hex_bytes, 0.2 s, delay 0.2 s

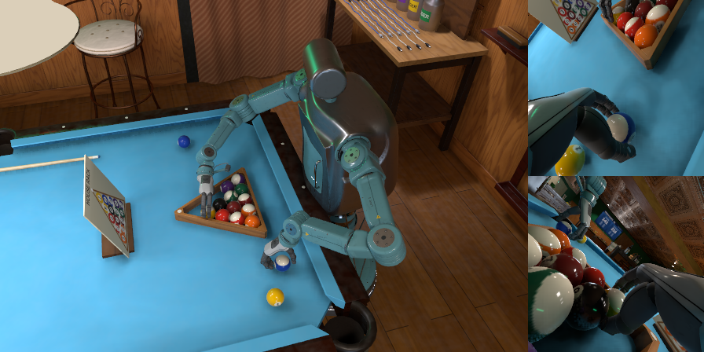R -198 1272 1156, 0 86 -50, 1 -50 -86, 51, tips 15 14 124, 22 80 125, 4 80 125. L 73 1274 928, 30 95 -2, 95 -31 -7, 63, tips 15 -8 125, 22 -86 125, 4 -86 126. Base. Camera 2063, 1 68 73, 100 -1 0

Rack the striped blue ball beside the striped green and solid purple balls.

7FF8047FC8008008006E080D7E480380382A8027FF82A8038008008008008008007C88017E680080082C8007FC82B801800800800
